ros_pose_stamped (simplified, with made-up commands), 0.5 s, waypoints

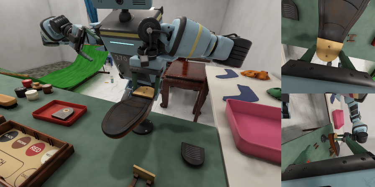R 353 -34 279, -14 86 -49, -9 48 87, 110. L 417 296 175, -1 -1 -100, 16 -99 0, 74. Base. Camera 825 503 400, -77 -43 -47, -50 86 3
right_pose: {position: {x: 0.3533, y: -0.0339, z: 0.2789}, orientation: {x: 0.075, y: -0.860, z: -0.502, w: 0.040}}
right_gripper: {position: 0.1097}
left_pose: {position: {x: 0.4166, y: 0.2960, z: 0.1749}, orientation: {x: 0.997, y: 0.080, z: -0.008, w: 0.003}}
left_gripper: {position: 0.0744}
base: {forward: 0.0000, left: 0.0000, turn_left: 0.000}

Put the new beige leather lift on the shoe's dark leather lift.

right_pose: {position: {x: 0.3537, y: -0.0337, z: 0.2788}, orientation: {x: 0.075, y: -0.860, z: -0.502, w: 0.040}}
left_pose: {position: {x: 0.4164, y: 0.2961, z: 0.1761}, orientation: {x: 0.997, y: 0.080, z: -0.008, w: 0.003}}
left_gripper: {position: 0.0934}
